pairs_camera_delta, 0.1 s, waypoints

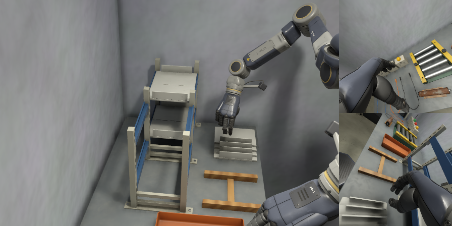R 234 64 1502, -1 85 53, -42 47 -77, 16, tips 15 31 124, 24 62 126, 6 62 125, -10 40 66, -22 39 60. L 181 215 632, -1 86 51, 100 -1 3, 96, tips 15 12 123, 21 -106 124, 4 -106 125, -13 -107 122, -28 -104 102. Base. Camera 1812, 1 -86 -51

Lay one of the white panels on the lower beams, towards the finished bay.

R: position x=+22 y=-9 z=+42 rotation rx=+2.6 ry=-6.8 rz=-5.6 thumb thumb_x=+0 thumb_y=+0 thumb_z=+0 index index_x=+0 index_y=+0 index_z=+0 middle middle_x=+0 middle_y=+0 middle_z=+0 little little_x=+0 little_y=+0 little_z=+0 | L: position x=+0 y=+0 z=+0 | base forward=+0 left=+0 turn_left=+0.0
